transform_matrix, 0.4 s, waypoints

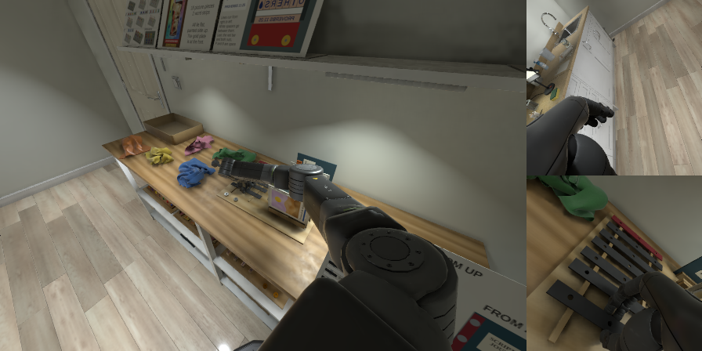R 576 -430 24, 0 0 -100, 22 -98 0, 18, tips 15 31 124, 24 63 125, 7 63 125, -11 42 56, -22 42 51. L 278 381 343, 0 0 -100, -87 -50 0, 96, tips 15 12 123, 21 -106 124, 4 -106 125, -13 -107 122, -28 -104 102. Base. Head -43 39. Camera 55 -58 618, 57 -54 -62, -68 -73 0
right matrix: 0.976 0.218 0.003 0.576 0.218 -0.976 0.005 -0.430 0.004 -0.004 -1.000 0.024; gripper: 0.018; thumb: 0.015 0.031 0.124; index: 0.024 0.063 0.125; middle: 0.007 0.063 0.125; ring: -0.011 0.042 0.056; little: -0.022 0.042 0.051
left matrix: 0.501 -0.866 0.001 0.278 -0.866 -0.501 0.001 0.381 0.000 -0.001 -1.000 0.343; gripper: 0.096; thumb: 0.015 0.012 0.123; index: 0.021 -0.106 0.124; middle: 0.004 -0.106 0.125; ring: -0.013 -0.107 0.122; little: -0.028 -0.104 0.102
base: 0.000 0.000 0.000
head: -0.753 0.673

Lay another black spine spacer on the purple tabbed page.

right matrix: 0.860 0.508 -0.038 0.553 0.508 -0.861 -0.026 -0.446 -0.046 0.003 -0.999 0.177; gripper: 0.003; thumb: 0.016 0.041 0.122; index: 0.023 0.058 0.124; middle: 0.006 0.057 0.123; ring: -0.011 0.043 0.056; little: -0.021 0.041 0.051
left matrix: 0.501 -0.866 0.000 0.278 -0.866 -0.501 0.000 0.381 0.000 -0.001 -1.000 0.343
head: -0.751 0.672
